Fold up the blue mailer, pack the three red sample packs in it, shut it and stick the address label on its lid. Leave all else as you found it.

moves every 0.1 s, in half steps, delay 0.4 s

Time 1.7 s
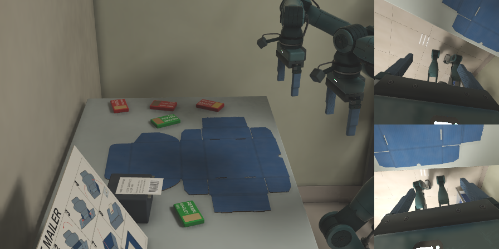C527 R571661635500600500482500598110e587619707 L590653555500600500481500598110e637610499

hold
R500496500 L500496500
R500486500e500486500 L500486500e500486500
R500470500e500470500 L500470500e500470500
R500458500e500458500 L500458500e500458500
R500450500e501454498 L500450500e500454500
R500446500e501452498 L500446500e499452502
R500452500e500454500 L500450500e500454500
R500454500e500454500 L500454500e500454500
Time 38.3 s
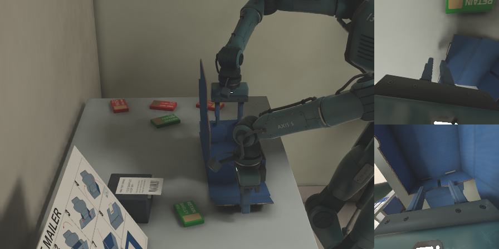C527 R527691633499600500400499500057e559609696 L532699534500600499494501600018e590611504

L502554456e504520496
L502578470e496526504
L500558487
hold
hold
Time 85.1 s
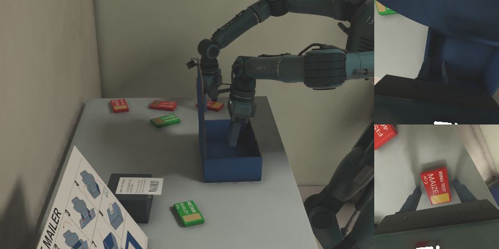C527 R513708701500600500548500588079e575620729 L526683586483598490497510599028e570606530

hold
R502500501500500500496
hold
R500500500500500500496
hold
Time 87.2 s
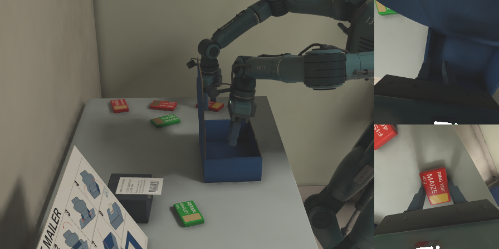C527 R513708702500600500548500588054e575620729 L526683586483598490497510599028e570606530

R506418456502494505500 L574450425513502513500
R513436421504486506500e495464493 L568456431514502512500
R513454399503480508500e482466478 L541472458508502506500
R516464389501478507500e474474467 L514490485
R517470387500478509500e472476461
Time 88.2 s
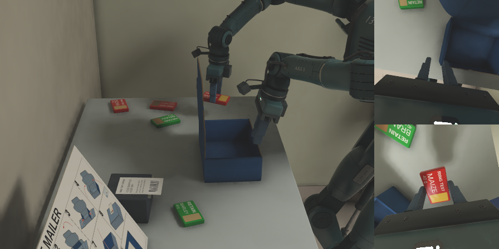C527 R519686670491600502529501596054e570607723 L541673572474597500498500600028e588603507

R517482383502478510500e470484418
R517486383502478510500e475486413
R518490381502480510500
R516492389500480509500
R511494429499486506500
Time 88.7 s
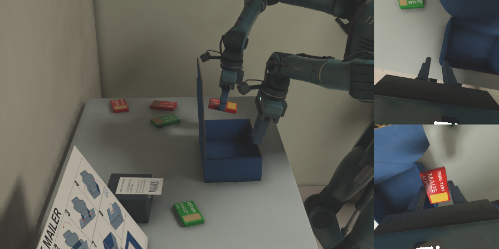C527 R524680639482598501510501600054e562604704 L541673572474597500498500600028e588603507

R504498475
R500500500500500500500
hold
R500500500
R498506499e497496496 Le497494501
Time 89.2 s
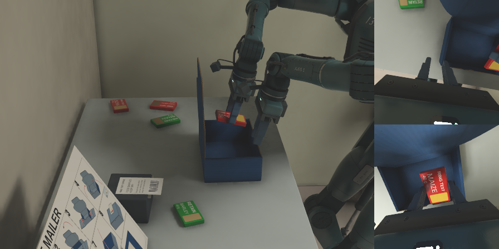C527 R527678617475597499496500600054e558603688 L541673572474597500498500600028e588603507

R493538501e496514491
R487574500500502500500e494538481
R487596500
R485588499
R491570500
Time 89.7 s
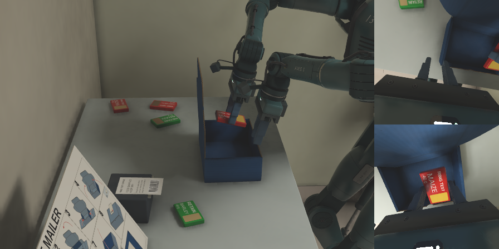C527 R526681617476597499496500600054e558604687 L541672572474597500498500600028e588602507

R493552501
R496542500
R498538499500502500515
R500524500
hold
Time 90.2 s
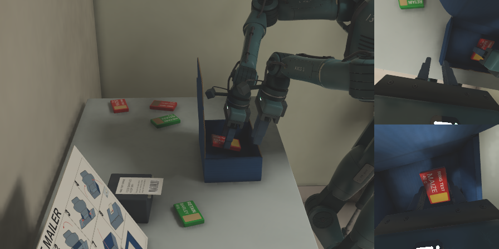C527 R523702617476597500497500600054e557617683 L541673572474597500498500600028e588602507

hold
hold
hold
R509450500e498460513
R519402503e498430526 Le501500498
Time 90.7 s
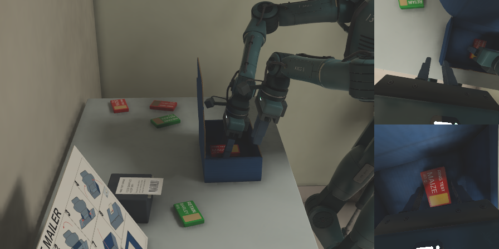C527 R523707617476597500498500600069e558621681 L541673572474597500498500600028e588602507

R520384519499500502500e502422544
R514404543e509434558
R498440580501500503500
R486476607501500503500
R481496622501500503500
R479498626501500503500e538492602
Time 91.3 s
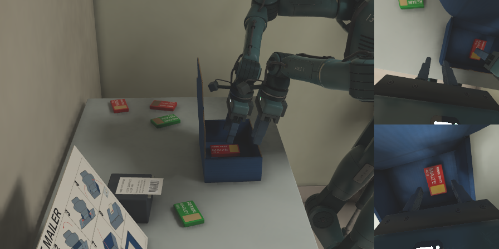C527 R526688620475597499498500600069e558606690 L542673572474597500498500600028e588602507

R479498626501500503500e543494596
R481500622500500504500e549496590
R480502624e555498586
R480500624501500503500
R480500624500500504500
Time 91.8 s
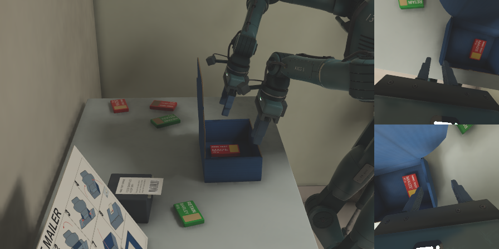C527 R522683649472596499498500600069e567603716 L541673572474597500498500600028e588602507

R480500624
R480500624500500504500e556506553
R481500613
R488500572
hold
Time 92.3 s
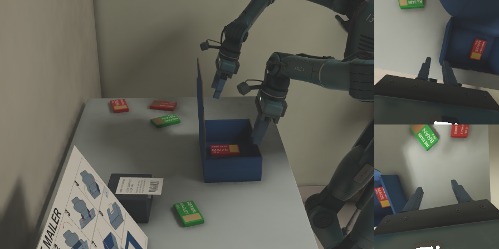C527 R516683681468595499498500600069e582605736 L541673572474597500498500600028e588602507

hold
hold
hold
R500500500
B501498504
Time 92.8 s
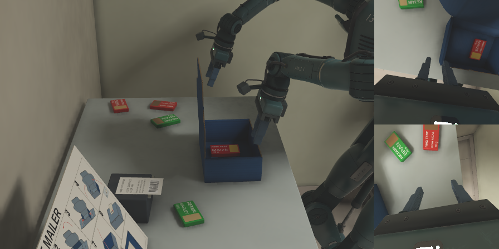C527 R513683701466594499498500600069e589605742 L541673572474597500498500600028e588602507

B505493514
B511485529
B517478544
B522473556
B525470563
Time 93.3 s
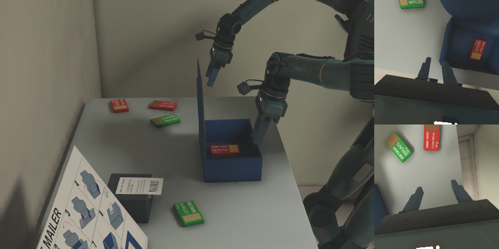C527 R511682699466594499496500600069e587605742 L542673571474597499496500600028e589602507

B526468565
B525470563
B522473557
B518478547
B512484533
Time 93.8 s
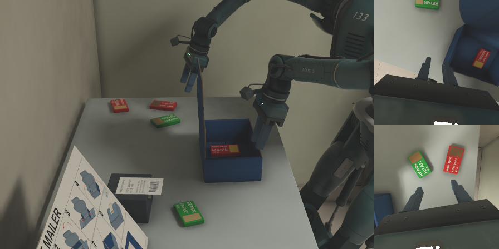C527 R486683684467594492476500597069e552605741 L542673564475597494476500597028e601602511

B506491517
hold
hold
hold
hold
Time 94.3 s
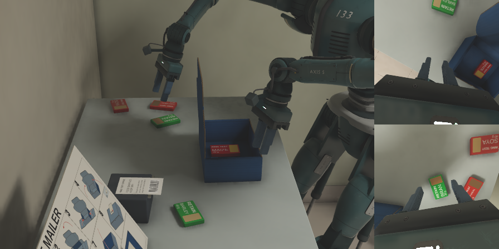C527 R470683668469594487462500593069e526605735 L543673558476597490462500592028e609602515

hold
R468508533498504504540
R434514568496508507500
R418520586498510508500
R419518585497508510500e506512510
R420518583497508510500
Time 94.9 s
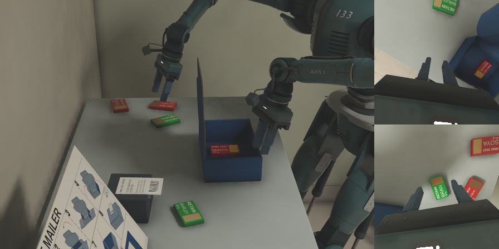C527 R470683669468594487462500593069e527606735 L543673559476597490462500593028e609602515

R420518583497510510500
R419518580497510510500
R424516576497508510500
R452510550
R482502518499502502500
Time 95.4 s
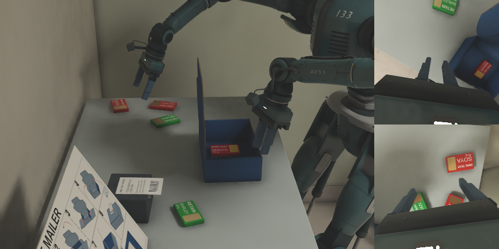C527 R449687691460591488470500595109e528611738 L543673559476597490462500593028e609602515

R498498499
hold
hold
hold
R488526496
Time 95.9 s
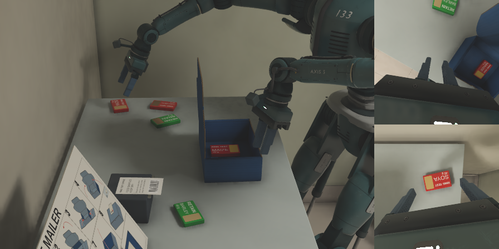C527 R436690704455588488475500597109e526615735 L543673559476597490462500593028e609602515

R479552494500502500500
R477564493e478534455
R479554494e483530458
R484546496
R488540496
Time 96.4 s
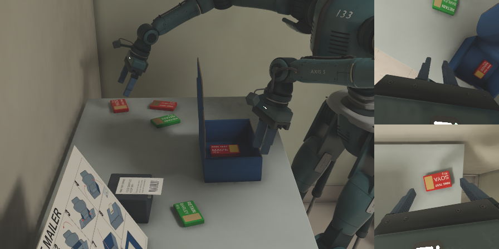C527 R435694703455588488475500597109e524618732 L543673559476597490462500593028e609602515

R494524499
hold
hold
R500498500500502500496
hold
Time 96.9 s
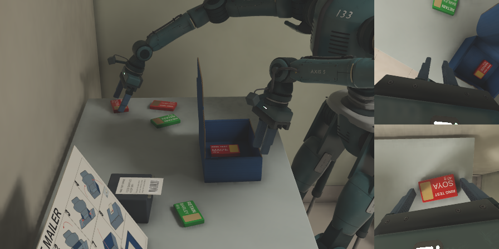C527 R430707702455588489476500597109e521626723 L543673559476597490462500593028e609602515

hold
R501500498500500500496
hold
R500500500500500500496
hold
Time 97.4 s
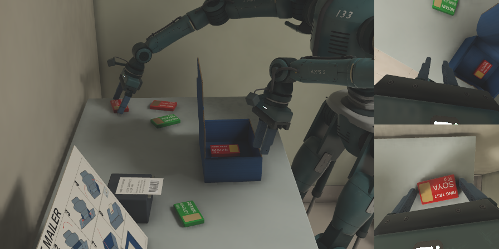C527 R430707702455588489477500597105e521626723 L543673559476597490462500593028e609602515

R500500500500500500496
hold
R500502500500500500496
hold
R500500500500500500496
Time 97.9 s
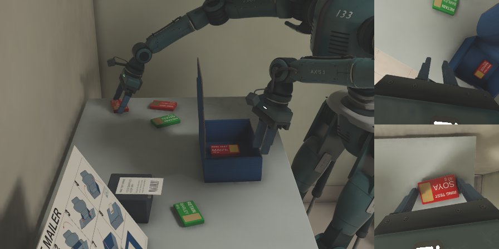C527 R430707702455588489477500597094e521626723 L543673559476597490462500593028e609602515

hold
R500500500500500500496
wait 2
R504462500
R517426497
R548424489500502500500
R582452475500504500500
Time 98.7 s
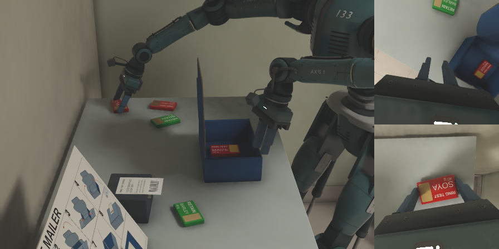C527 R430707702454588489477500597089e521626723 L543673559476597490462500593028e609602515

R605472466500504500500
R612480460501504498500
R616482458501506498500
R615482455
R616482453498506499500
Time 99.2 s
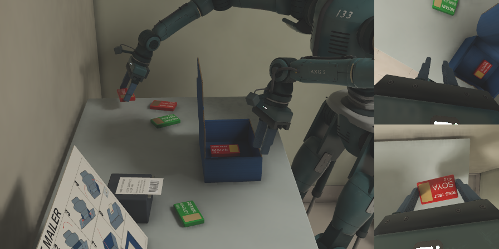C527 R442693698454588490479500598089e529612739 L543673559476597490462500593028e609602515

R614482452498506499500
R613482450501506498500
R610482446501504498500
R608484442501504498500
R606484437500504500500
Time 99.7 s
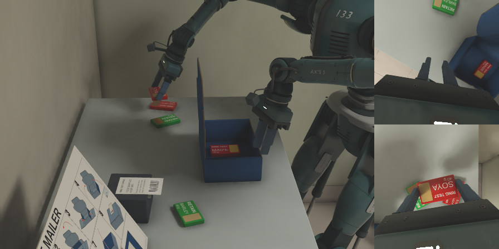C527 R473688687454588492483500599089e538611749 L543673559476597490462500593028e609602515

R597484428500506500500e452490449
R589486417501506498500e433490419
R577488406501506498500e424490394
R568490398498506499500e427498373
R556490389498506499500e436498356
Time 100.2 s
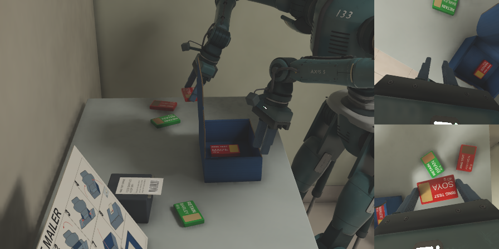C527 R502683672454589494487500599089e533611744 L543673559476597490462500593028e609602515

R547494385500506500500e450508351
R540496381500504500500e468510351
R536500379498504499500e484510355
R533498378498504499500e500496359 Le500498500
R529502385500504500500e510502370
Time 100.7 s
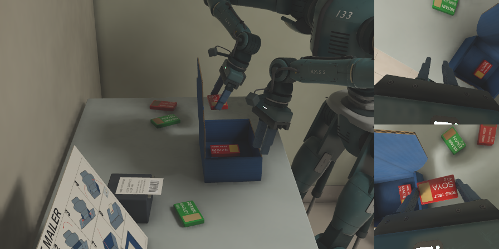C527 R520680646455589497493500600089e516610710 L543673559476597490462500593028e609602515

R521502423500502500500e513504417
R509498469
hold
hold
hold
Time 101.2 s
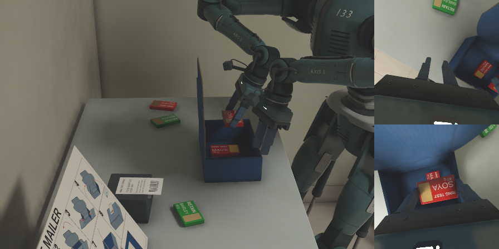C527 R529680616456590500498499600089e516611677 L543673558476597490462500593028e609601515

hold
R486540502
R474578503
R471590503
R477576502e503536499
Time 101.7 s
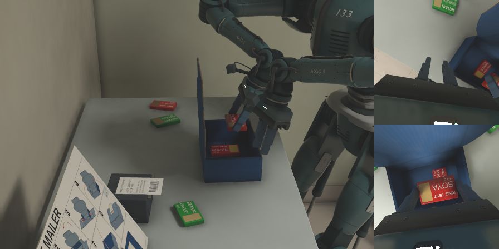C527 R530680614456590499497500600089e516611677 L543673559476597490462500593028e609602515

R485560499
R492546498500500500510
R497524501
R499508502
hold
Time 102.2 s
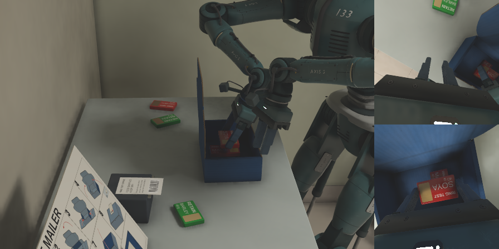C527 R524699615456590499498500600089e516622677 L543673559476597490462500593028e609602515

R500500500
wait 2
R516454499
R531410505500500500496e494448504
R527400527499502497500
R514424556499506493500
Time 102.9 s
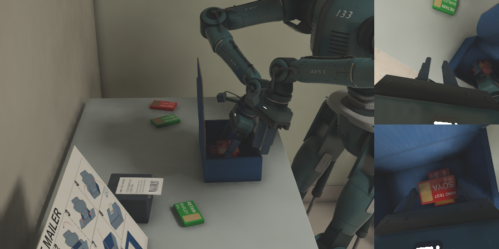C527 R523703615456590499498500600099e516624677 L543673559476597490462500593028e609602515

R491456588499508488496
R477484607500508487500
R470498617498508486496e510486640
R470504617498508486500
R466506615498508486496
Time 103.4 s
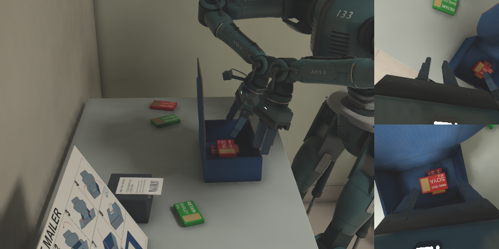C527 R528684623459591499500500600092e514613689 L543673558476597490462500593028e609602515

R461508612499508484500
R453508611499508484496
R447510605499508484500e566498605
R437512598501510485500e558500581
R427510591499510484500e546500555
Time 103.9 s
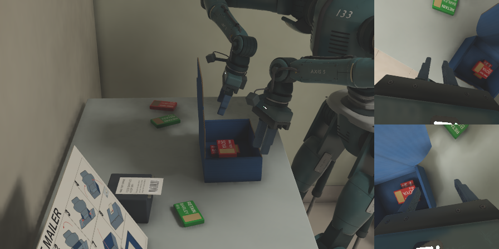C527 R519684653471596500507502600083e522611727 L543673559476597490462500593028e609602515

R417510584498510486500
R412512576498510486500
R408514570501508485500
R408512567501508485500
R406512567500510487500
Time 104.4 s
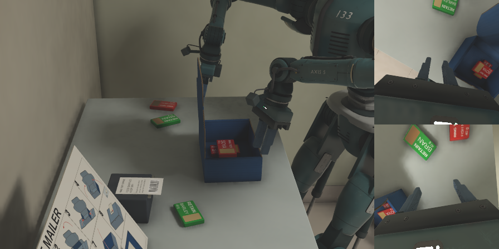C527 R502686678485599500515502599079e536611747 L543673559476597490462500593028e609602515

R410510562499510488500
R442506540499506493500
hold
hold
hold
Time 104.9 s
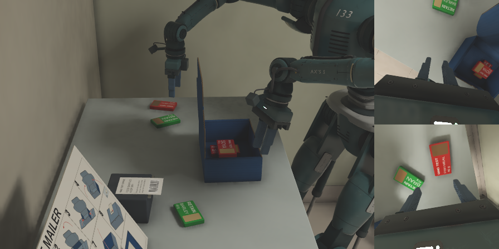C527 R478690697498600500524500597079e532613743 L543673559476597490462500593028e609602515

R496530504e492500494
R491558509
R491566509500502500500
R494558508
R497552505
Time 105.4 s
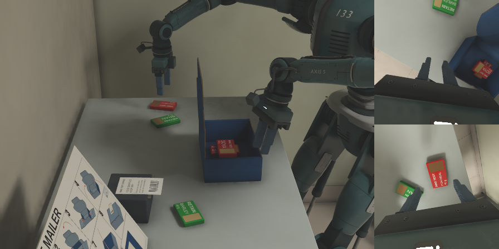C527 R473691700500600500525500597079e531613741 L543673559476597490462500593028e609602515

R499542502
R500526500
hold
R500500500
R500498500500500500496
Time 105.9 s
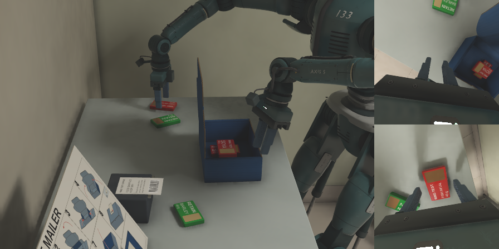C527 R471706702500600500526500596079e528619738 L543673559476597490462500593028e609602515

hold
R500500500500500500496
hold
R500500500500500500496
hold
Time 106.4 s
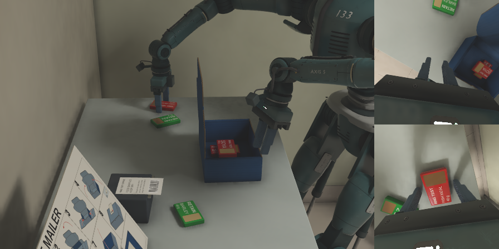C527 R471708702500600500526500597075e528619737 L543673559476597490462500593028e609602515

R500500500500500500496
hold
R500500500500500500496
hold
R500500500500500500496
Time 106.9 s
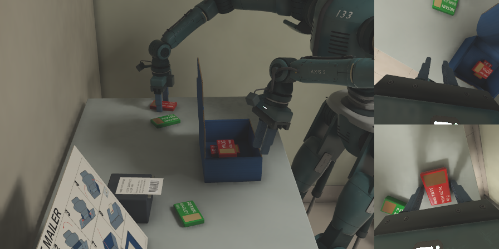C527 R471708702500600500526500597064e528619737 L543673559476597490462500593028e609602515

hold
R500500500500500500496
hold
hold
R500500500500500500496
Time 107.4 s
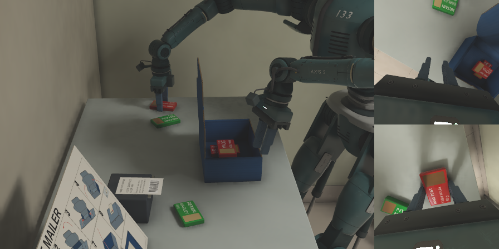C527 R471708702500600500526500596055e528619737 L543673559476597490462500593028e609602515

R500500500500500500496
R500500500500500500505
hold
R500496500
R500476500
R500454500
R500442500
R501444498
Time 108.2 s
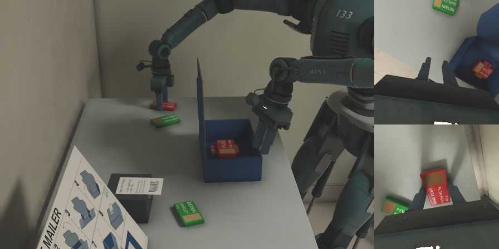C527 R471708702500600500526500597052e528619737 L543673559476597490462500593028e609602515

R498464499
R500486500
hold
hold
B499501499
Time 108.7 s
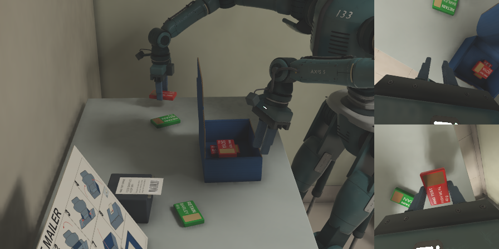C527 R471696702500600500526500597052e530615741 L543673559476597490462500593028e609602515

B497504493
B492511481
B486519467
B481526455
B478530446
B476534441
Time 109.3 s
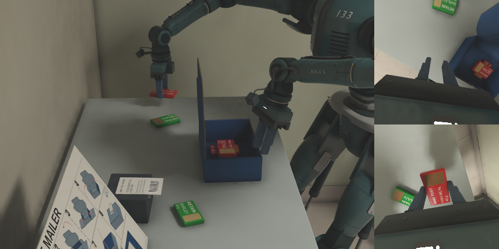C527 R473696703500600500527500596052e534615742 L543673559476597491463500593028e608602514

B475535439
B475535440
B477531445
B481526454
B486520465
